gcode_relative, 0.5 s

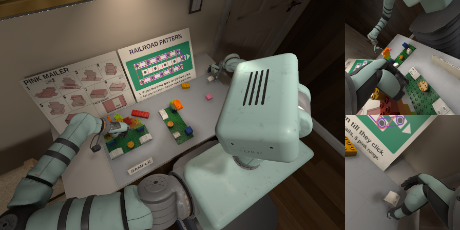R 535 -382 48, 0 0 -100, 100 -10 0, 66, tips 13 -1 105, 18 78 105, 3 78 106. L 371 251 134, -2 -1 -100, 2 100 -1, 0, tips 18 -36 68, 15 -37 103, 5 -37 63. Base. Camera 35 232 798, 42 -28 -86, -50 -86 4

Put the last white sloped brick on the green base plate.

T1 G91 G1 X-0.2 Y0.8 Z-18.6 A0.0 B0.0 C0.0 S26.7
T1 M100 (thumb) 0.1 17.7 0.1
T1 M100 (index) 0.0 -19.6 0.1
T1 M100 (middle) 0.0 -18.1 -0.4
